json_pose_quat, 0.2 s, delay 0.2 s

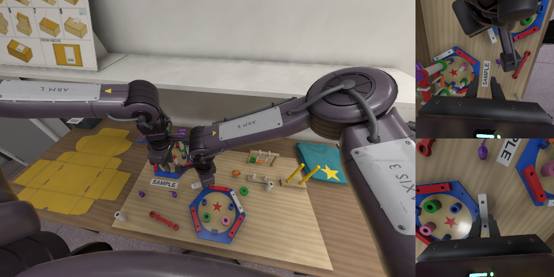R 402 72 57, 0 0 -100, 87 49 0, 15. L 399 207 170, 0 0 -100, -100 0 0, 26. Base. Camera 135 15 620, 68 11 -73, 16 -99 0
{"right": {"position": [0.402, 0.072, 0.057], "rotation": [0.002, 0.506, 0.862, -0.001], "gripper": 0.015}, "left": {"position": [0.399, 0.207, 0.170], "rotation": [0.002, -0.707, 0.707, -0.001], "gripper": 0.026}, "base": [0.000, 0.000, 0.000]}

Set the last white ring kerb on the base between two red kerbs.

{"right": {"position": [0.376, 0.073, 0.056], "rotation": [0.002, 0.345, 0.939, -0.002], "gripper": 0.000}}
